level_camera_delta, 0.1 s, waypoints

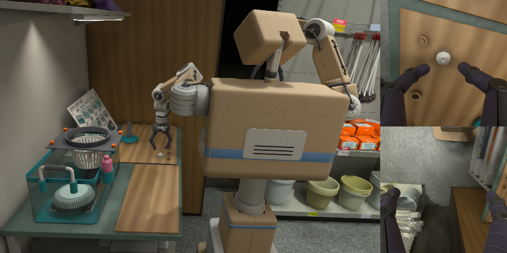R 379 238 1277, 0 100 0, -100 0 -5, 126, tips 0 -74 146, 0 74 147. L -110 643 1305, 0 100 0, -95 0 -31, 42, tips 0 30 146, 0 -29 146. Base. Camera 711, 3 37 93, 100 -7 0

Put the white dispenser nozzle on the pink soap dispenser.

R500500500500500500500 L499500500500500500501t500501500i500499500 B500500500
